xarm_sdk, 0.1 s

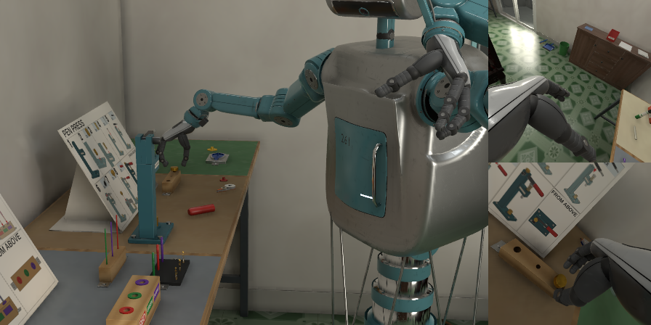R 301 -778 66, 0 1 -100, 86 -50 0, 42, tips 15 18 124, 24 75 125, 6 75 125. L 347 427 441, 78 -1 -62, 25 -91 33, 96, tips 15 12 123, 21 -106 124, 4 -106 125. Base. Camera 1010 1256 628, -41 -88 -25, -91 42 0
right.set_servo_cartesian([301.5, -777.7, 66.1, -179.8, -0.2, 59.8])
right.set_gripper_position(369)
right.move_thumb(15.3, 18.3, 124.2)
right.move_index(23.9, 74.6, 125.3)
right.move_middle(6.1, 75.4, 125.2)
left.set_servo_cartesian([347.2, 427.4, 441.4, 152.1, -45.3, 36.0])
left.set_gripper_position(850)
left.move_thumb(15.1, 11.9, 123.1)
left.move_index(21.2, -105.6, 124.2)
left.move_middle(4.1, -106.2, 125.3)
base.move(0.0, 0.0, 0.0)

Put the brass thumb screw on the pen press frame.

right.set_servo_cartesian([301.5, -777.7, 52.1, -179.8, -0.1, 59.8])
right.set_gripper_position(367)
right.move_thumb(15.3, 17.9, 124.3)
right.move_index(23.9, 75.1, 125.3)
right.move_middle(6.1, 74.9, 125.1)
left.set_servo_cartesian([347.2, 427.4, 441.5, 152.0, -45.4, 36.0])
base.move(0.1, -0.1, 0.0)
